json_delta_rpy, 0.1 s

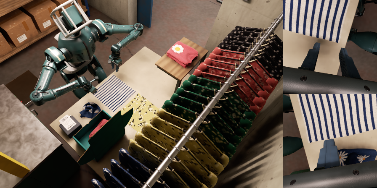R 333 -133 120, 1 34 -94, 100 0 1, 0. L 280 139 112, 3 -17 -99, -100 -1 -3, 40. Base. Camera 1176 -590 1501, -34 42 -84, 75 66 3

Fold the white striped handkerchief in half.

{"right": {"position": {"x": -0.1, "y": -0.1, "z": -2.3}}, "left": {"position": {"x": 0.1, "y": 0.0, "z": -0.6}}}
